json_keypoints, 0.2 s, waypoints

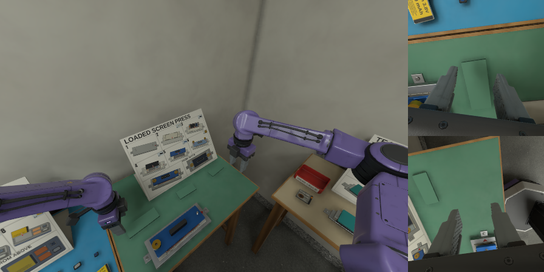R 509 -291 175, 0 0 -100, -93 -38 0, 44. L 460 181 83, 0 0 -100, 100 8 0, 53. Base. Camera 132 -26 670, 75 -24 -62, -30 -95 0
{"right": {"points": [509.6, -290.7, 295.2, 538.9, -279.3, 175.1, 479.9, -303.2, 175.3]}, "left": {"points": [460.0, 181.3, 203.0, 496.7, 183.8, 83.1, 424.0, 178.0, 82.9]}, "base": [0.0, 0.0, 0.000]}

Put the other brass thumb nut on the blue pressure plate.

{"right": {"points": [509.7, -290.4, 295.5, 539.0, -279.1, 175.4, 480.1, -302.9, 175.6]}, "left": {"points": [512.1, 209.9, 200.9, 548.0, 222.9, 81.0, 476.9, 196.2, 80.8]}, "base": [-0.1, 0.0, 0.000]}
